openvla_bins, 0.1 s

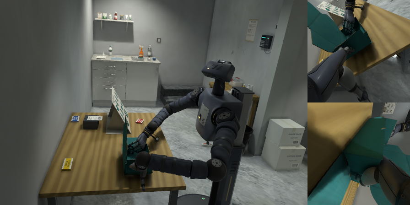R -151 320 1547, -85 52 6, 16 37 -92, 0, tips 16 38 124, 25 51 125, 4 49 124, -12 48 121, -27 48 109. L -67 401 1198, -7 94 34, 21 35 -91, 96, tips 15 37 106, 21 -129 107, 5 -130 107, -12 -131 104, -30 -124 84. Base. Camera 861, 8 -94 -34

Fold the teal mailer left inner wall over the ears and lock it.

128 128 128 128 128 128 0 128 128 128 128 128 128 128 128 128 128 128 128 128 128 128 128 128 129 128 128 128 255 128 128 128 128 128 128 128 128 128 128 128 128 128 128 128 128 128 128
